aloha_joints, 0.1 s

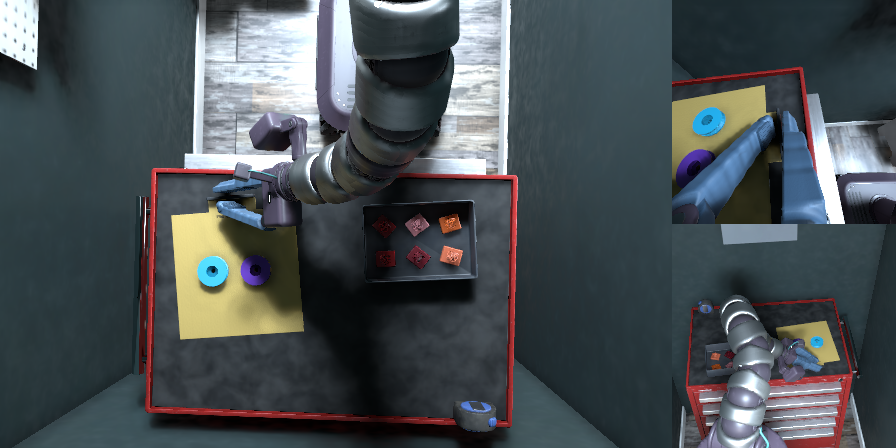R joints 24 23 -21 24 -62 13 -22, 524 -307 22, 6 -75 -65, -100 -9 0, 16. Torso joints 424. Camera 584 -50 1039, -1 -5 -100, -2 100 -5
[0.417, 0.404, -0.368, 0.411, -1.074, 0.233, -0.384, 0.14, 0.424]

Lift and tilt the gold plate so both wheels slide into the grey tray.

[0.432, 0.437, -0.421, 0.391, -1.077, 0.300, -0.291, 0.14, 0.424]
